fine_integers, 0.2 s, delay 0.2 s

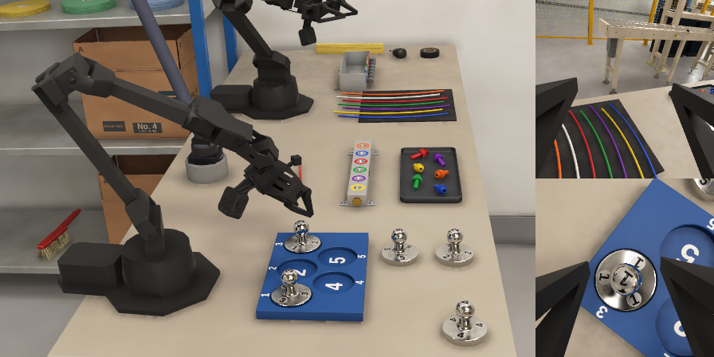R 302 -333 97, 38 35 -86, 70 -71 2, 50. L 272 507 258, 92 -37 -14, -36 -93 10, 66. Camera 611 -1611 777, -25 87 -42, 97 24 -8
30182,-33319,9693,-26402,-10961,-7466,5000,27234,50742,25765,21416,-3033,18248,6600

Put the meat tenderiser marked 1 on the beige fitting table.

30574,-33070,5961,-26458,-11028,-7161,5000,27223,50716,25760,21401,-3033,18245,6600
